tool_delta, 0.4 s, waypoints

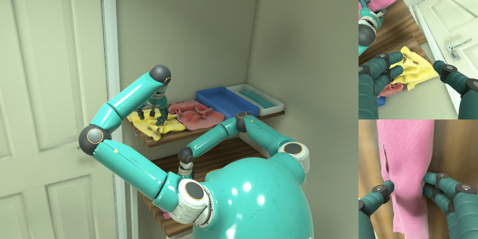R 56 1026 1207, -1 100 1, -45 -2 89, 38, tips 0 -43 145, 12 14 146, -12 11 148. L -89 583 1135, -17 89 41, -98 -20 4, 45, tips 0 32 145, 12 -30 147, -12 -31 147. Base. Camera 1069, 2 46 89, 100 -4 0

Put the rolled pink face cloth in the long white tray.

R494499491500500500485t500515498i500492497m500485494 L500500501t500500500i500500500m500500500 B500500500
